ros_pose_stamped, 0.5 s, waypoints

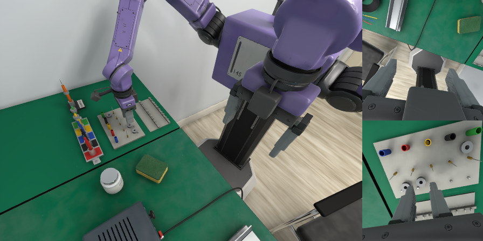R 472 -288 62, 0 0 -100, -20 -98 0, 28. L 431 137 340, 0 0 -100, 0 -100 0, 94. Base. Camera 692 182 600, -51 -44 -74, -71 70 7
right_pose: {position: {x: 0.4723, y: -0.2882, z: 0.0617}, orientation: {x: -0.995, y: 0.100, z: 0.002, w: 0.000}}
right_gripper: {position: 0.0281}
left_pose: {position: {x: 0.4309, y: 0.1373, z: 0.3401}, orientation: {x: 1.000, y: 0.000, z: 0.000, w: 0.000}}
left_gripper: {position: 0.0940}
base: {forward: 0.0000, left: 0.0000, turn_left: 0.000}

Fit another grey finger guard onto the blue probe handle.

right_pose: {position: {x: 0.4810, y: -0.2860, z: 0.0222}, orientation: {x: -0.999, y: 0.045, z: 0.003, w: -0.001}}
left_pose: {position: {x: 0.4310, y: 0.1371, z: 0.3401}, orientation: {x: 1.000, y: 0.000, z: 0.000, w: 0.000}}
base: {forward: 0.0001, left: 0.0000, turn_left: 0.000}
